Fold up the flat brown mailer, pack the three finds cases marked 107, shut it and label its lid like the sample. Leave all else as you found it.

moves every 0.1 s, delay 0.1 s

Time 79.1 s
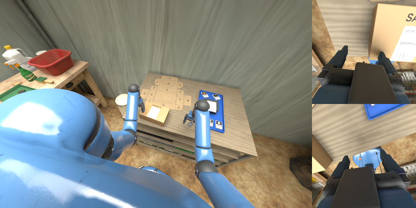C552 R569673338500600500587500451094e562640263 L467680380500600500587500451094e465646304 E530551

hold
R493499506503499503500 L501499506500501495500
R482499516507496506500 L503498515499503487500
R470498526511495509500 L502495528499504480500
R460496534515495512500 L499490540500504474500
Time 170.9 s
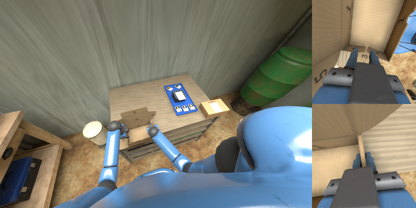C552 R496717355492582556594488531018e549654262 L445705332509598517532513406037e447652244 E483552

R498514502
R497514502504502495500
hold
R497513502503502497508
hold
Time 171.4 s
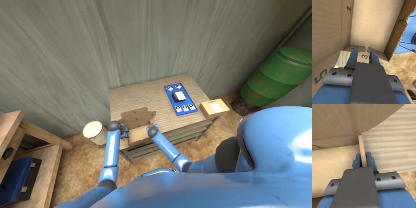C552 R496717355493582557594485532020e549654262 L445705332509598517532513406037e447652244 E483552

hold
R496510501501502503490
R495507501500502507500
R495505501499501509500
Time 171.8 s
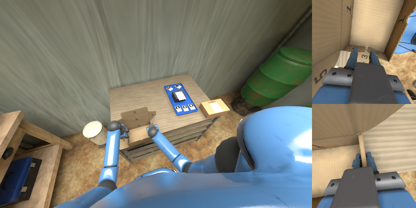C552 R496717355492582556594488531020e550654262 L445705332510598517532513406037e447652243 E483552

R495503501499500510500
R495503502501499506483
R496503502503500502500
hold
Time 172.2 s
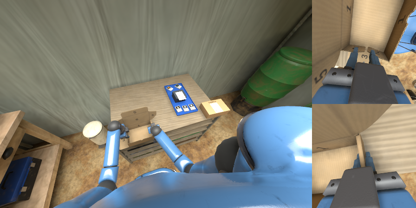C552 R496717354484583553595500530014e551654260 L446705332510598517532513406036e447652243 E483552

hold
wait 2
L497503497498500500508
L496493494498499498500
L497485485498493493500
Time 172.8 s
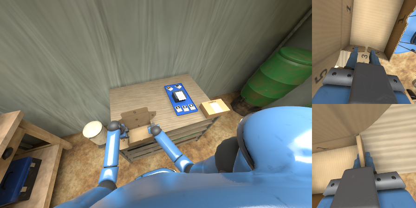C552 R495717354483583553595500531014e552654260 L446705331510598516532512406038e448652242 E483552

L498481475498486486500
L498488465496480480500
L498497460494476476500
R499504501 L497506462492475474500
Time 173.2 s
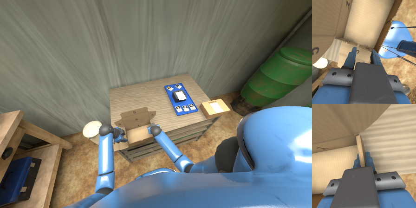C552 R495717354483583554595500530014e552654259 L445698320526595516552500414044e448653234 E483552

L496512467490475474500
L495518472490474474500
L493523476490474475500
L492526480491474475500
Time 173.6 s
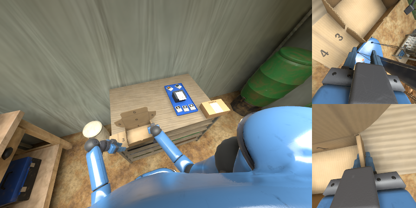C552 R495717354483583554595500530014e552653259 L443703304555581521574465442044e452653224 E483552

L491528484492474475500
L488530487493473476500
L486530489494472478500
L483531492496470479500
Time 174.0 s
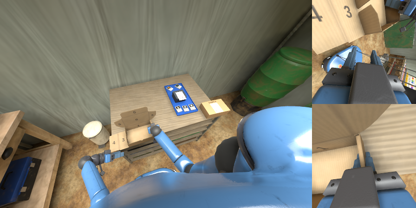C552 R495717354483583554595500530014e552654259 L439715297571559538569431479044e453653224 E483552

L479530494497470481500
L479525495498474486500
L482520496499479490500
L489512499499488495500
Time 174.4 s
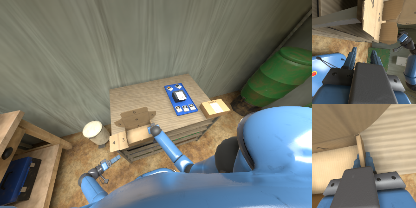C552 R496717354483583553595500530014e552654259 L431727293562541567548413509044e450654227 E483552

hold
hold
hold
L500500500
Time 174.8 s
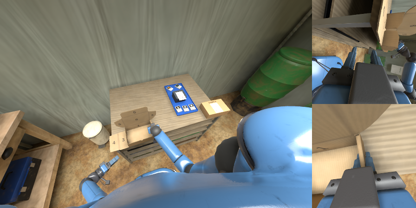C552 R495717354483583554595500530014e552654260 L428730293557539573543411514044e449654227 E483552

L500501501
L502505509
L504508517
L505508523500499500500
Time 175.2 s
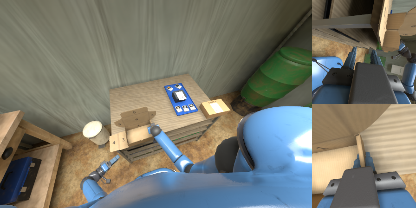C552 R495717354483583554595500530014e552654260 L428731296557539572543411514044e448654228 E483552

L504506527
L503501525
L502493520
L502481512
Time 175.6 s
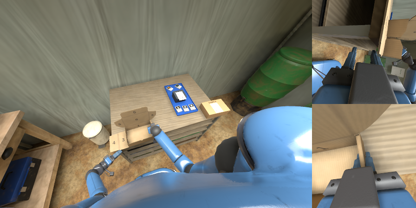C552 R496717354483583553595500530014e552654259 L430733306556539573543411515044e444653231 E483552

L503472505
L507469503
L511469505
R499504500502499500500 L517473507
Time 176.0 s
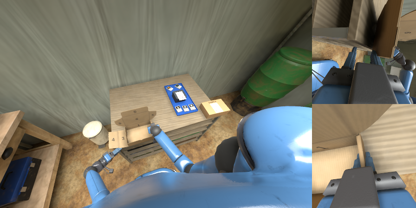C552 R495717354483583554596501529014e552654260 L432721309556539573543411515044e451654226 E483552

L522478509
L522485508
L516491506
L499500501
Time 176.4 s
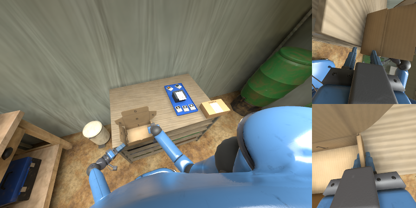C552 R495717354482583553595501530014e552654259 L441712311556540573543411515044e458653218 E483552

L481508496501500500500
L469510493500500502500
L463507493498500505500
L461498501497500507500
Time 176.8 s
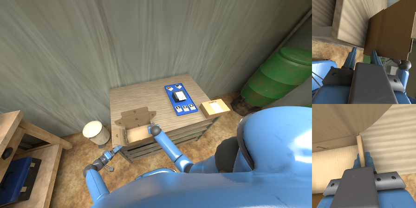C552 R495717354483583554595500530014e552654260 L433715310555541573545412515044e456653222 E483552

L464492511497500508500
L471492525
L478495537499500502500
L484497537
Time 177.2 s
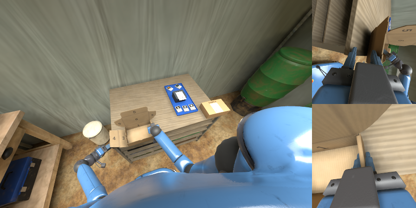C552 R495717354483582554595500530014e552654260 L418712317551547572553417517044e448653228 E483552

L491499529
L497500516
hold
hold
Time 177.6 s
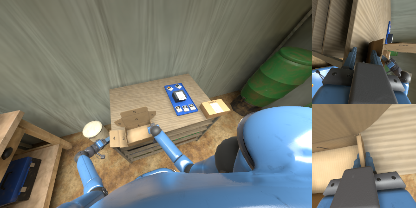C552 R495717354483583554595500530014e552653259 L415711327551548571553417518044e440652236 E483552

hold
L499500501
hold
L504497503500501498500
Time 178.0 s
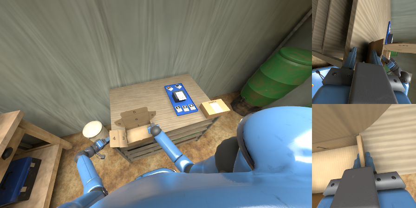C552 R495717354483583554595500530014e552654260 L415711327551548571553417518044e440652236 E483552

L512492507501501495500
L520487510502500494500
L526483511503500493500
L530483511502500494500
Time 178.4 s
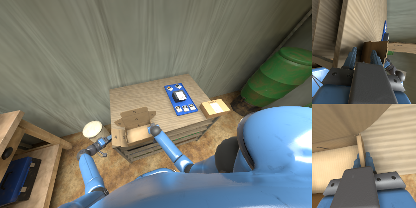C552 R495717354483583554595500530014e552654260 L421707331555543572547413516044e441653236 E483552

L531486510501500496500
L531490510
L529495510
L525499508498501506500
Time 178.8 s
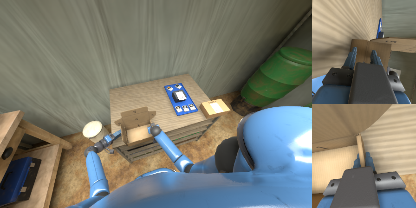C552 R495717354483582554595500530014e552654260 L435701335557539573543411514044e446653232 E483552

L519503506494500517500
L514508503492500526500
L510511502491500531500
L507514502490500532500
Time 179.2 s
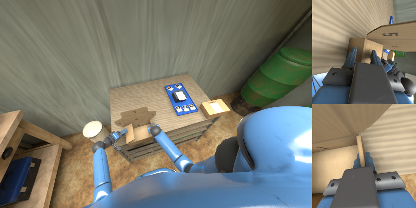C552 R496717354483583554595500530014e553654260 L442703337542559568566428522044e450654227 E483552

L505516501490500532500
L503519501490500531500
L502521501491499530500
L502522501492499528500
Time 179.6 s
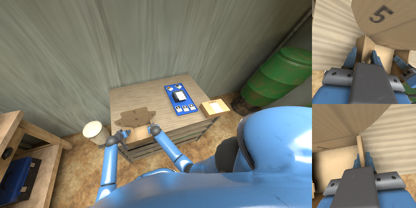C552 R495717354483583553595500530014e552654260 L444710338508581558591470529045e450653225 E483552

L501520501494500523500
L500514502496500515500
hold
L499501500499500502500
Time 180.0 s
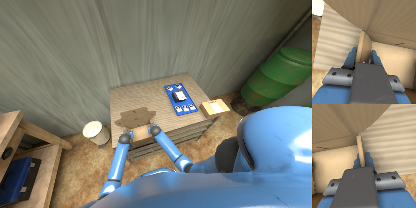C552 R495717354483583553595500530014e552654260 L445717338484584552595499531045e450653229 E483552

hold
hold
L496501500499501499460
L493502498498501499460
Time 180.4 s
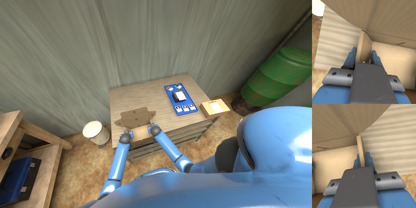C552 R495717354483583554595500530014e552654260 L445717338483584552595500531045e450653229 E483552

L491501498499500500460
L492499498
L492500498499500501467
L494502498
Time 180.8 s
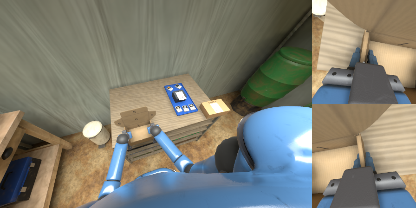C552 R495717354482582554595501530014e552654260 L442717337485585551595498530021e450653229 E483552

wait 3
L499501500500500501500
hold
hold
L499503500500500505500
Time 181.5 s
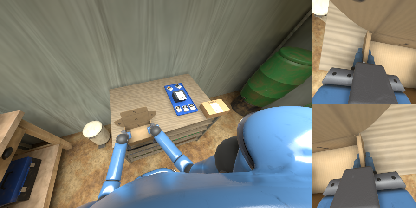C552 R495717354483582554595500530014e552654260 L441717337485585551595499530013e450654229 E483552

L498504500499500509500
L497506501499500510500
L497507501500500512500
L498509502501500510500
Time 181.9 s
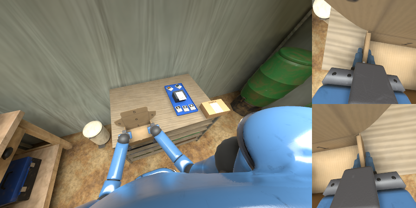C552 R495717354483582554595500530014e552654260 L441717338479584550595506529015e450654230 E483552

L499511502501499508500
L499513501501499506500
L499513501
hold
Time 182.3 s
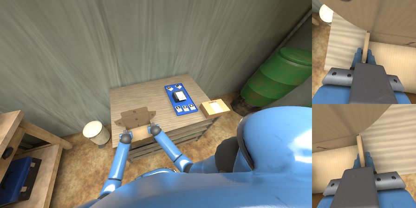C552 R495717355483583553595500530014e552654261 L441717338475582551595512528017e450654231 E483552

hold
L499514500500499506508
L499514500500499507500
hold
hold
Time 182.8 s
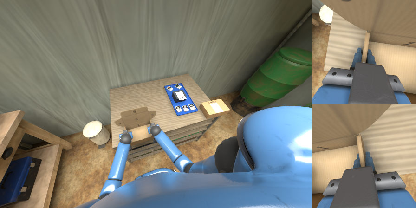C552 R495717355483583554595500530014e552654261 L441717339474582551595512528018e450654231 E483552

hold
L500513500500498504508
hold
hold
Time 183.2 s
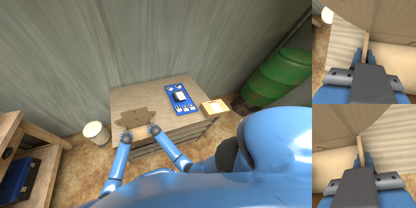C552 R495717355483583554595500530014e552654261 L440717338473582550595515528020e450653231 E483552

L500510501502498499490
L501507501504498494500
L502505501505499491500
L502504502505500492492
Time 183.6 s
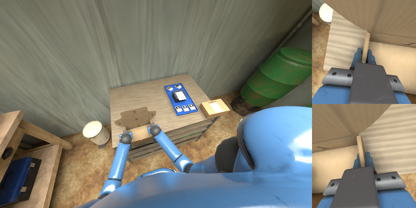C552 R495717354483583554595500530014e552654260 L440717338476583551595509530017e450654230 E483552

L501503501504500496493
L500503501503500499493
L500504501502500501493
L500504501502500501493
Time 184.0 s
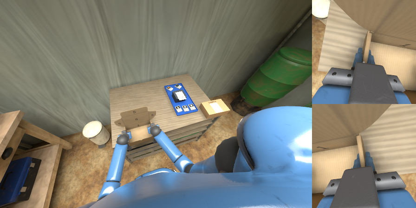C552 R495717354483582554595500530014e552654260 L441717338483583554595500530013e450654228 E483552

R501503501 L500503501
R501499501 L500499501
R500494503 L499494503
R498492511 L497491512
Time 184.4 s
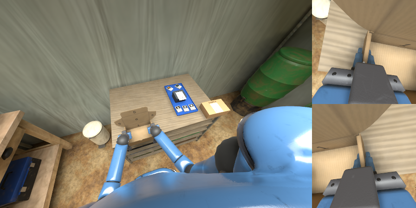C552 R495717354483582555595500530014e553654259 L441717338483582554595500530013e450654227 E483552

R497492520 L495492521500501501500
R496496525 L494496526
R495499524 L494499525
R497500515 L496500515500500500500
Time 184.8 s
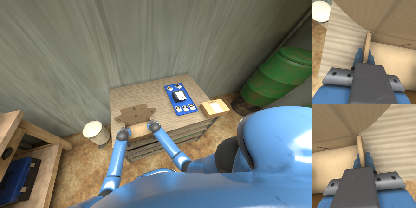C552 R494714361483582555596500530014e549653264 L440714346483582555596500530013e450653235 E483552

hold
R501499499500500500500
hold
hold
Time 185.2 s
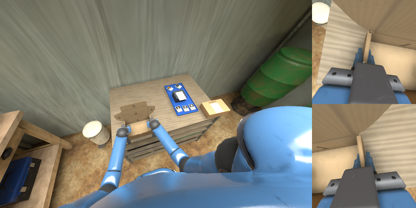C552 R493714365483582555595500530014e547653266 L439714349483582554596500530013e450653238 E483552

hold
B503495499
B510486498
B517477497
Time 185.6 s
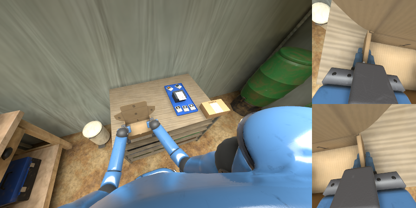C552 R493714365483582555596500530014e548653268 L439714349483582555596500530013e450653239 E483552

B523469496
B528461494
B532456494
B534454494
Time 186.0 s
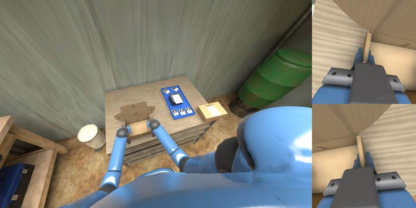C552 R493714365483582555596500530014e548653268 L439714349483582555596500530013e450653239 E483552

B534454494
B533455493
B530459494
B527464495
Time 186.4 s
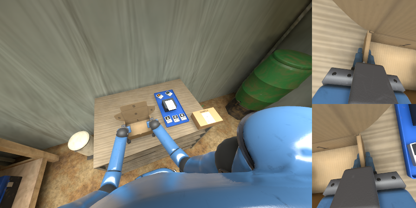C552 R493714365483582555596500530014e547653267 L439714349483582554596500530013e450653238 E483552

L499499499 B522470496
B516478496
B509487498
hold
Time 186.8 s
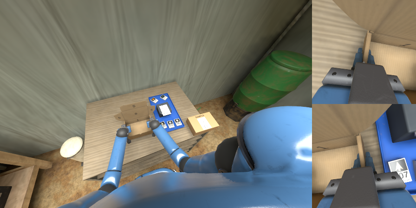C552 R493714364483582555596501529014e546653266 L439714348483582554596500529013e449653237 E483552

hold
hold
hold
hold
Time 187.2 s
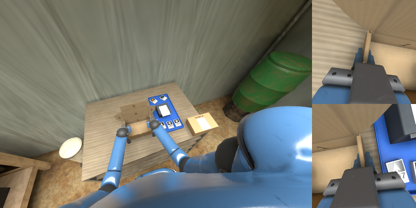C552 R493714365483582555596500529014e548653268 L439714350483582555596500529013e450653239 E483552

hold
hold
hold
hold
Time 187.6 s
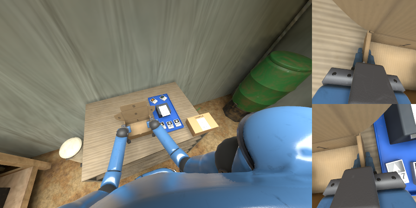C552 R493714365483582555596500529014e547653266 L439714349483582554596500529013e449653238 E483552

hold
R500505500500500500500 L500505500
R501511500 L501510500
R501510500 L500509500
